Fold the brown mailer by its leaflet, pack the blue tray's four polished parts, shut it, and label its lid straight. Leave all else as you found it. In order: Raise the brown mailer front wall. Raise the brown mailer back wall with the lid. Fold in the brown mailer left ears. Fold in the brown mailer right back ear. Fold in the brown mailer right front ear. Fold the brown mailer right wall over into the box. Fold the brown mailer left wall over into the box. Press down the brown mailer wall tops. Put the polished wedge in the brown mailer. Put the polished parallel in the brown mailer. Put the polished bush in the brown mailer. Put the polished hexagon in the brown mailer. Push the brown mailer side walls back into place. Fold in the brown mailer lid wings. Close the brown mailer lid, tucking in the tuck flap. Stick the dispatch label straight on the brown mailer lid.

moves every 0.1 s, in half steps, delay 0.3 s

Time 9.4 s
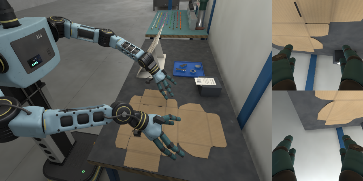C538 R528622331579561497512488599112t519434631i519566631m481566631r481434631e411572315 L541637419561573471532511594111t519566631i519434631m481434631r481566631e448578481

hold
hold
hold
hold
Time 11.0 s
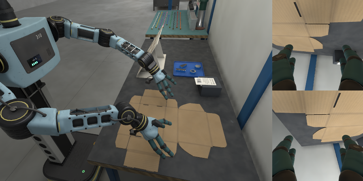C538 R523637339568573501511488599112t519434631i519566631m481566631r481434631e413579321 L541637419561573471532511594111t519566631i519434631m481434631r481566631e448579481

R491562500 L492560502
R478538506 L478538506500500500500
R459518509 L458520507
R437504515 L436506513
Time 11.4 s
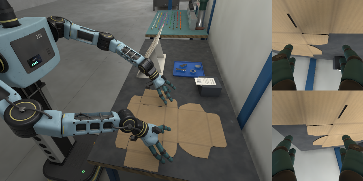C538 R523648339568574502511488599112t519434631i519566631m481566631r481434631e413583325 L541647419561574470532512594111t519566631i519434631m481434631r481566631e447583477

R418504516 L418502518
R410502519 L409502521
R404502522e444504437 L404502522
R404502522t502501500 L403502523t502499500
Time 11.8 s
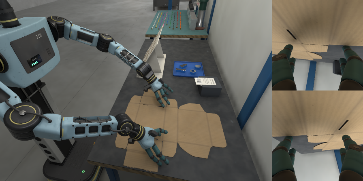C538 R519652340568574501511489599112t518434631i519566631m481566631r481434631e411586323 L537652420561573471532511594111t518567631i519434631m481434631r481566631e445585480

R404502522 L404500522
R412502519 L415500520e475500558
R426502516t502501501 L426502516t502499501
R451502511 L451502511
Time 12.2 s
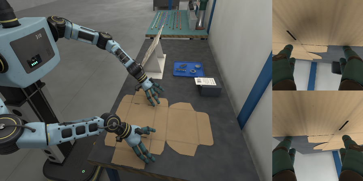C538 R505652343568573501511489599112t518433631i519566631m481566631r481434631e401587312 L523652423561573471532510594111t518567631i519434631m481434631r481566631e441587494

R473500506 L472500507
R490490503 L490490503
R500478500 L502478499
R506468499 L508468498
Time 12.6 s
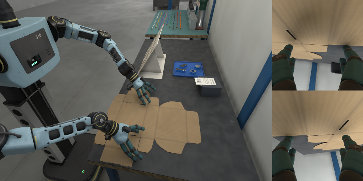C538 R493652346568573501510489599112t518434631i519566631m481566631r481434631e394587307 L511652426561573471532511594111t518567631i519434631m481434631r481566631e437587503

R508462498498500501500 L505462497500500500500t500494500i500506500m500506500r500494500
R505464504494490506500t499500500 L490464494506508499500t499488500i500512500m500512500r500488500
R502466512486476512500 L468468488516518496500i500512500m500512500r500488500
R500462525473456522500 L434466480533534493500t499490500i500511500m500511500r500489500
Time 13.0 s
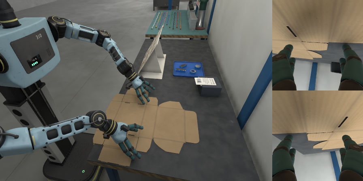C538 R493650346568574501511488599112t520434632i519566631m481566631r481434631e394586306 L511650426561574470532511594111t520566632i519434631m481434631r481566631e437586504

R499456535463440532500 L400458469549550489500t500490500i500511500m500511500r500489500
R498448542457426538500 L376452462560564489500t500490500i500511500m500511500r500489500
R496446546455420542500 L361450456567572488500t500490500i500511500m500511500r500489500
R496452550455416543500 L355458455569576489500t500490500i500511500m500511500r500489500e528464473
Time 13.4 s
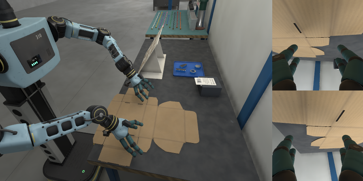C538 R493645347563577503501495600112t519434632i519566631m481566631r481434631e396582305 L507645424560575471539504592091t519553632i519446631m481446631r481554631e438583505

R495462553458412544500 L351472455569578489500t500490500i500511500m500511500r500489500e533470456
R496478555463410544500 L351492455568580490500t500490500i500511500m500511500r500489500e536476441
R496492558469408543500 L349510456567580492500t500497500i500503500m500503500r500497500
R495506560476406543500 L351522455565580493500t500491498i500513498m500513498r500487498
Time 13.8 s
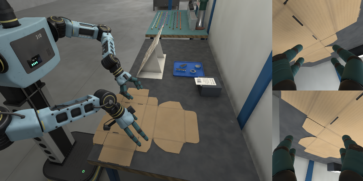C538 R493637354544590505461514591112t519434632i519566631m481566631r481434631e406574310 L487637418556579476568473569066t519541632i519458631m481458631r481542631e440578505

R495518560481410543500 L356526457563576494500t500495499i500505499m500505499r500495499
R495518553487422537500 L381524464553564496500t500490498i500515497m500515497r500485497
R494516542491440528500 L410518475540548498500t500480494i500529490m500529490r500471490
R495510528495462516500 L446510485t500501501i500498501m500498501r500502501
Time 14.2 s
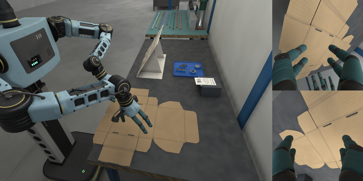C538 R492636362519598503420514558112t519434632i519566631m481566631r481434631e416570322 L464638411551584482585452522048t519532631i519468631m481468631r481532631e446576495

L471506493512514500500
L486502496
L495500498
Lt500501500
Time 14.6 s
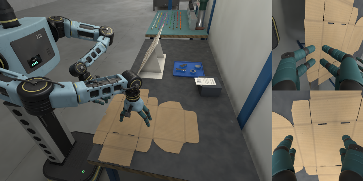C538 R492639369500600501403500525112t519434632i519566631m481566631r481434631e423570336 L449641406549586489585450484012t519517628i519488627m481488627r481512627e449576482

R497498499 Li500499500m500499500
hold
hold
hold
L496498500
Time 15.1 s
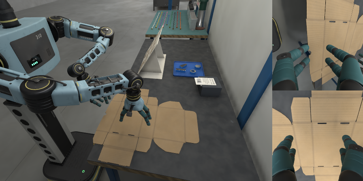C538 R491639370499600501402499521112t519434632i519566631m481566631r481434631e423571338 L447641406549587489585450481039t519528631i519472631m481472631r481528631e449576481

hold
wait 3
R498520501 L500512500
R498542501 L502530499
R500574500 L505562497
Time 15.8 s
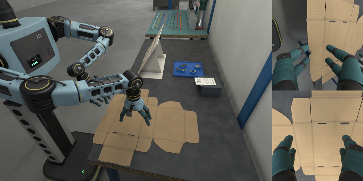C538 R491639370500600501402499521112t519434632i519566631m481566631r481434631e423571337 L447641406549587489585450481039t519528631i519472631m481472631r481528631e449576480

R500594500 L508588498
R500592500 L520590495
R497578499 L529578495
R496548500 L536550491
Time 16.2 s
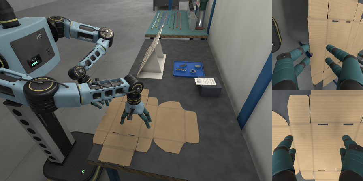C538 R492646370499600501402499521112t519434632i519566631m481566631r481434631e423573340 L448647406549587489585450481039t519528631i519472631m481472631r481528631e448578480

R496526500 L536522491
R495518498498500501500 L530494492500500504500
Rt500501500 L522474494501500511500
L517460497505500518500
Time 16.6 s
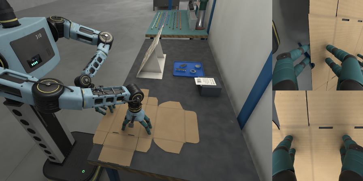C538 R492656370500600500402500521112t519433631i519566631m481566631r481433631e423579346 L452658405549587489585450481039t519528631i519472631m481472631r481528631e447583478

L519454496507500524500
L527450494508500530500
Rt500502501r500502501 L536446491508500535500t500499500r500499500
L546446488507500537500t500494499i500511498m500511498r500491498
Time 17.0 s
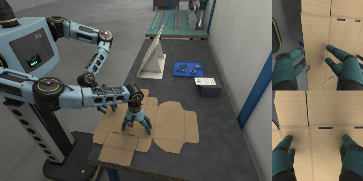C538 R492656370500600500402500522112t519433631i519566631m481566631r481433631e423579347 L455655404544590490587455481042t519528631i519470631m481470631r481528631e447581479

Rr500503501 L554452486507500537500t500487496i500522494m500522494r500480494
Rt499502501 L560460485505500529500t500479492i500534487m500534487r500469487
L564470483t500481492i500534485m500534485r500471486
Rt499503501 L565482484t500490496i500522490m500522490r500484492
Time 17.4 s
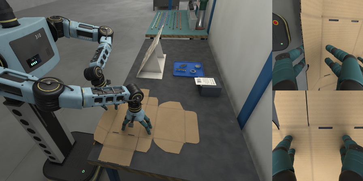C538 R492656370500600500402500522112t519433631i519566631m481566631r481433631e423579347 L460648403527596495594473479038t519525631i519470631m481470631r481524631e449576480

R495516498500498500500r500503502 L563492485t500512507i500489506m500489506r500518508
Ri500499501 L560500485t500517508i500486507m500486507r500520509
Rm500499501r500504502 L554508486t500515506i500485506m500485506r500522507
L542518488t500505501i500489503m500490503r500509502
